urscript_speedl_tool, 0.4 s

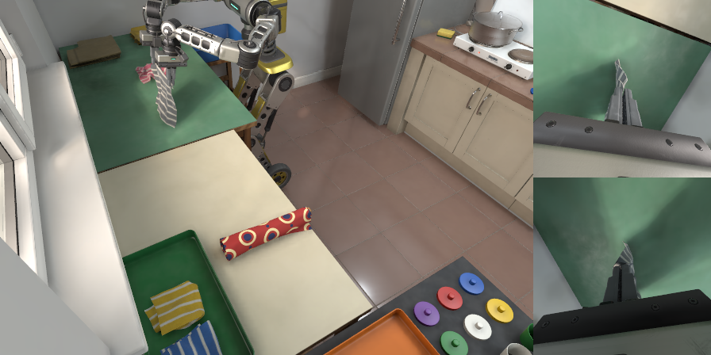R -486 712 1401, -19 97 -11, 84 22 49, 2. L -381 712 1222, -19 98 -11, -84 -22 -49, 3. Base. Camera 919, 0 72 70, 100 0 0

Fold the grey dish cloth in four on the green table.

speedl(in_tool([0.001, 0.130, 0.023, -0.13, -0.01, 0.00]), a=5) # right
rq_move(243) # right
speedl(in_tool([0.000, -0.128, 0.025, 0.13, 0.00, 0.00]), a=5) # left
rq_move(242) # left
set_base([0.000, 0.000, 0.000])
